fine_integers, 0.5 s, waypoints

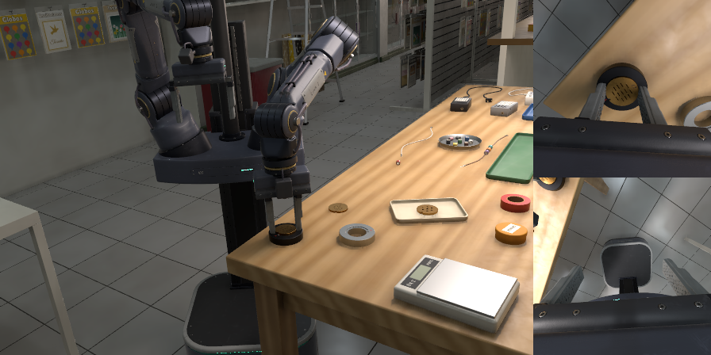R 445 9 236, 0 0 -100, 0 -100 0, 110. L 607 174 28, 4 1 -100, -13 99 0, 44. Camera 1509 205 495, -93 -6 -37, -3 100 -9
44536,881,23630,31407,26,-24,11000,60744,17428,2846,-2061,30899,35,4402

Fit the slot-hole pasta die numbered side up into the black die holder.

44529,910,23660,31404,16,-18,11000,60759,17469,2800,-2079,31225,27,5901
